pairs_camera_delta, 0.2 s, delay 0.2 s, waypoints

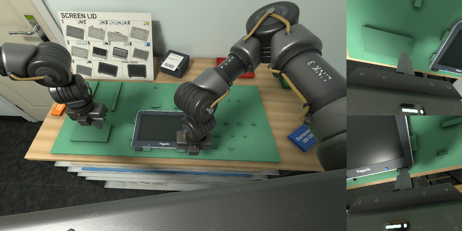R 66 133 615, 0 53 85, 100 3 -2, 0. L -283 39 619, 0 53 84, 100 3 -2, 0. Base. Head -7 58. Camera 628, 0 -53 -85

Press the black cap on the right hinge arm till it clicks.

R: position x=+0 y=-1 z=-2 rotation rx=+0.0 ry=-0.3 rz=+0.0 grip=+1 | L: position x=+0 y=+0 z=+0 rotation rx=+0.0 ry=+0.3 rz=+0.4 grip=+1 | base forward=+0 left=+0 turn_left=+0.0 | head pan=+0.2 tilt=+0.0
